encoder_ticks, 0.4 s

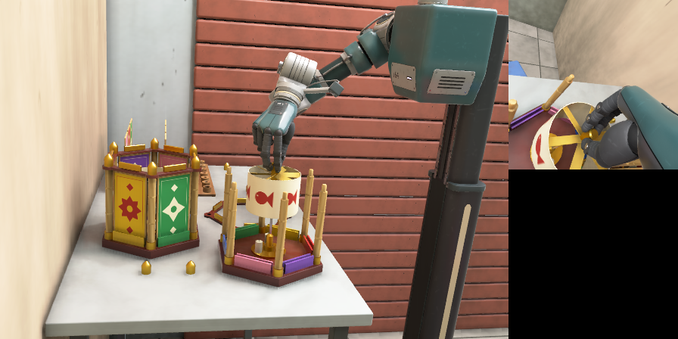R joints 51 14 -66 111 39 -79 27, 436 159 219, 1 1 -100, 60 80 1, 7, tips 14 35 124, 24 55 126, 5 58 125, -10 42 56, -22 42 51. Torso joints 776. Base. Camera 666 1198 514, -17 -95 -28, -99 15 7
2624,2205,1292,3310,2486,1149,2354,7,14,35,124,24,55,126,5,58,125,-10,42,56,-22,42,51,776,0,0,2048

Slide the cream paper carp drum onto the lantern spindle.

2594,2213,1275,3294,2456,1189,2345,0,17,49,120,22,47,123,5,51,122,-10,42,56,-22,41,51,776,0,0,2048
